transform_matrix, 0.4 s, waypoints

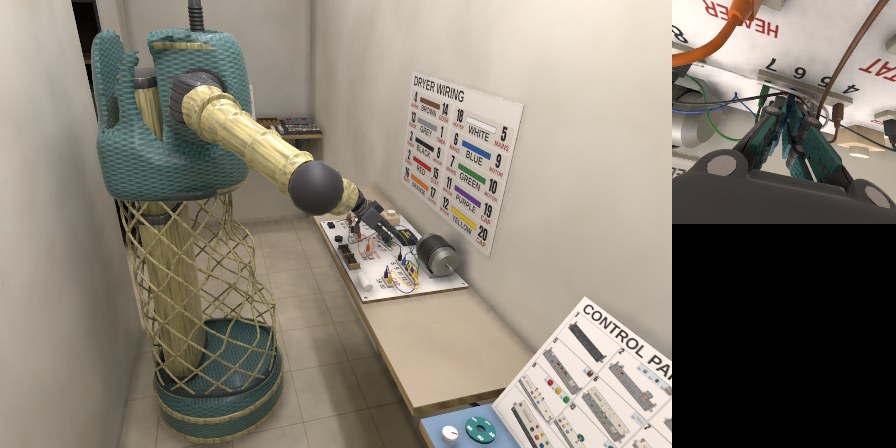R 670 -166 909, 71 12 -70, -18 98 -1, 8. Base. Camera 348 -1450 1589, 9 89 -45, 100 -9 3
matrix: -0.684 -0.177 0.708 0.670 -0.128 0.984 0.123 -0.166 -0.719 -0.007 -0.695 0.909; gripper: 0.008
base: 0.000 0.000 0.000

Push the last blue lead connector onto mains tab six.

matrix: -0.693 -0.177 0.699 0.670 -0.128 0.984 0.122 -0.167 -0.709 -0.004 -0.705 0.891; gripper: 0.006
